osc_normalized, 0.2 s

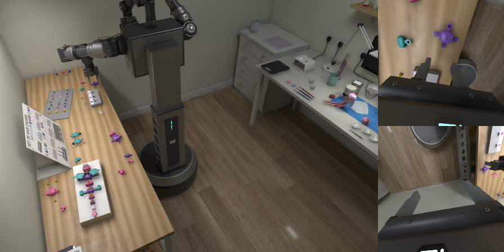R 456 34 417, 0 0 -100, 0 100 0, 110. L 509 379 63, 0 0 -100, -6 -100 0, 49. Base. Camera -1512 534 1299, 66 -33 -68, -45 -89 0

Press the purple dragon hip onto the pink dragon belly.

[0.000, 0.000, 0.000, 0.000, 0.000, 0.000, -1.00, 0.216, -0.013, -0.013, -0.005, -0.010, -0.018, 0.11, 0.000, 0.000, 0.000]
